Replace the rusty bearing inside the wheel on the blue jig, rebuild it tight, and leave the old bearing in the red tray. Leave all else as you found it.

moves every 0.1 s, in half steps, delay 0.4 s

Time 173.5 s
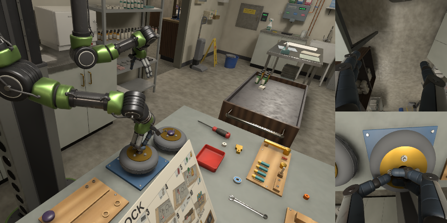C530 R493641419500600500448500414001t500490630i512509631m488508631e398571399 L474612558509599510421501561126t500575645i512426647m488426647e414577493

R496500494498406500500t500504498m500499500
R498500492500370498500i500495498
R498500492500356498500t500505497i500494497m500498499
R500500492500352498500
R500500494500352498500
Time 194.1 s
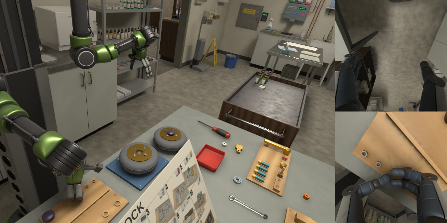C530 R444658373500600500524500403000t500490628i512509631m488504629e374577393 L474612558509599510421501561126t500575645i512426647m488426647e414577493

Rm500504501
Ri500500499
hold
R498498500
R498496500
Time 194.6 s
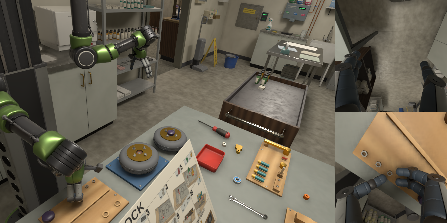C530 R444658373500600500525500403018t500482629i512518631m488516630e374577393 L474612558509599510421501561126t500575645i512426647m488426647e414577493

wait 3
R498480500500508500500
R498458500500518500500t500502499i500498500m500498500
R498424500500530500500t500500501i500500501m500500501
R502400504500540500500t500502499i500499499m500499499
R525390520500546500500t500500501i500500501m500501500
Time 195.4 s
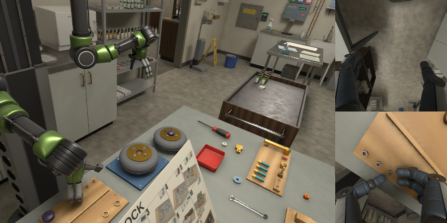C530 R444657373500600500525500403019t500481629i512518630m488518630e374577393 L474612558509599510421501561126t500575645i512426647m488426647e414577493

R554398541500548500500i500499500m500500499
R588430564500548500500i500500501m500500501
R611464581502548498500
R623488590502550498500
R626498594502550498500
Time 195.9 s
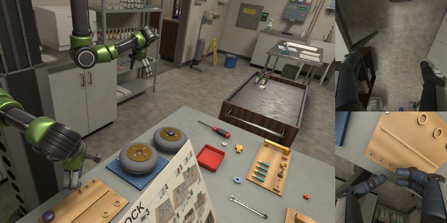C530 R445642373500600499503499400017t500482629i512517630m488517630e369577395 L474612558509599510421501561126t500575645i512426647m488426647e414577493

R626498594500550498500
R623500592500548498500
R611500585500548498500
R598502574502548498500
R575506557502548498500
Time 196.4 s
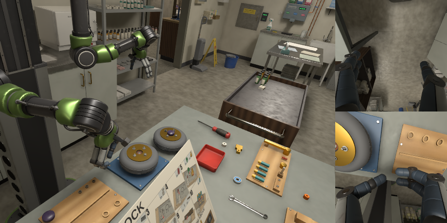C530 R468633390499600499467499406018t500482630i512517631m488517631e378576394 L474612558509599510421501561126t500575645i512426647m488426647e414577493

R554512537500548496500
R531516520500542496500
R513518511500532498500
R502512502500518498500
hold
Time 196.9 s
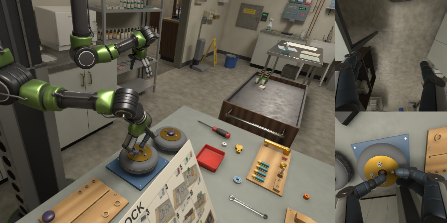C530 R491634407499600500436499423018t500482630i512517631m488517631e394573396 L474612558509599510421501561126t500575645i512426647m488426647e414577493

hold
R498500500
hold
hold
R498504500500488500500
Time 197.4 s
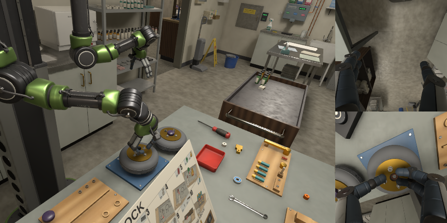C530 R495637410500600500421500439018t500482630i512517631m488517631e395572398 L474612558509599510421501561126t500575645i512426647m488426647e414577493

R496512498500476500500
R496518498500468500500
R496522498500468500500
R498518498500478500500
R496516498
hold
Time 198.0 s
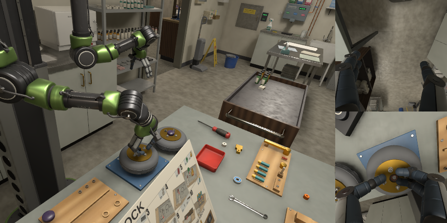C530 R495638410500600500426500432018t500482630i512517631m488517631e396572398 L474612558509599510421501561126t500575645i512426647m488426647e414577493

hold
hold
Rm500500499
Rt500506500i500494500m500495500
Rm500495500
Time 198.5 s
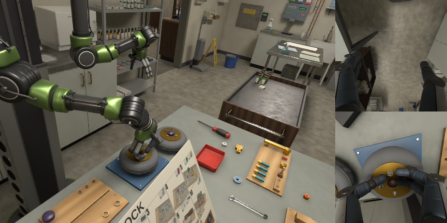C530 R495642410500600500435500424018t500482630i512517631m488517631e398571397 L474612558509599510421501561126t500575645i512426647m488426647e414577493

Rt500506499i500494499m500495500
Rt500506500i500494500m500495500
Rt500503500i500494500m500495500
Rt500499500i500495500m500495500
R496500498500490500500t500499499i500499499m500495500
R496500496500450500500t500507496i500495497m500497498
R496500494500406500500t500514491i500491494m500494495
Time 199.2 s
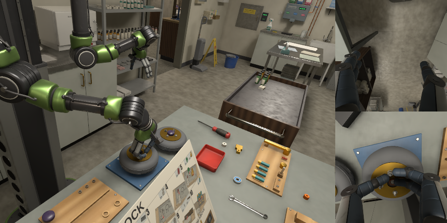C530 R495642410500600500435500424005t500488630i512510631m488511631e398571397 L474612558509599510421501561126t500575645i512426647m488426647e414577493

R498500494500376498500t500510495i500494497m500497497
R498500492500364498500i500492495
R499500492500362498500i500491495
R500500492500360498500i500490494
R500500494498360496500m500499499
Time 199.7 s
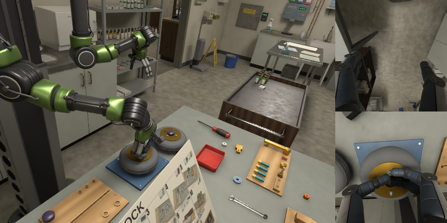C530 R495642409500600499455499411000t500491628i512509631m488505629e402570396 L474612558509599510421501561126t500575645i512426647m488426647e414577493

R502500494496360496500
R502500496494360496500t500508495i500488493m500498499
R502500496494360498500
R502500498492360498500
R502500500492360500500t500509495i500487492m500498499
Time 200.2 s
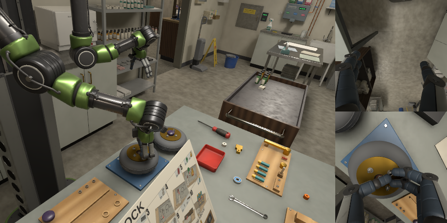C530 R495642408504600500551498414000t500492628i512510631m488503628e420559396 L474612558509599510421501561126t500575645i512426647m488426647e414577493

R502500502490360499500
R502500502490360501500t500510494i500486491m500497498
R502500504490360503500
R502500504492360505500t500511494i500485490m500497498
R500500506492360505500
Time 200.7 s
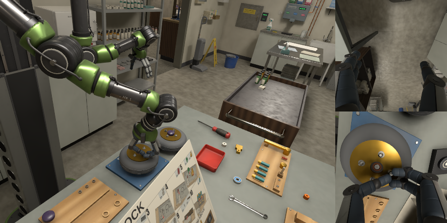C530 R497642407507600501600493500000t500492628i512510632m488502627e432549402 L474612558509599510421501561126t500575645i512426647m488426647e414577493

R498500506494360504500
R496500506494360504500t500512493i500483489m500496498
R496500506496360502500t500513492
R494500506496360500500
R492500503498360498500t500514491i500482487m500495497
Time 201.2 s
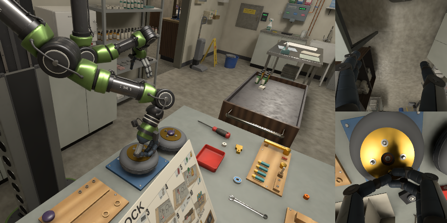C530 R498641408503600502552497585000t500492628i512510632m488501627e426554408 L474612558509599510421501561126t500575645i512426647m488426647e414577493

R490500503498358498500
R490500501500360498500t500515490i500480486m500494496
R490500501500366496500
R492500500500376496500
R494500498500410494500t500516490i500479485m500494496
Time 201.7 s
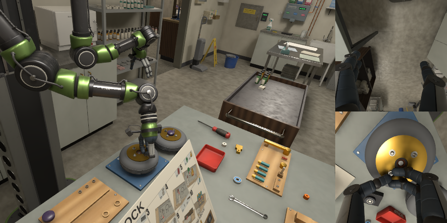C530 R498641410499600501454499589000t500492628i512510632m488500627e408567407 L474612558509599510421501561126t500575645i512426647m488426647e414577493

R498500498500448496500
Rt500517489i500478484m500493495
hold
Rt500518487i500477483m500492494
hold
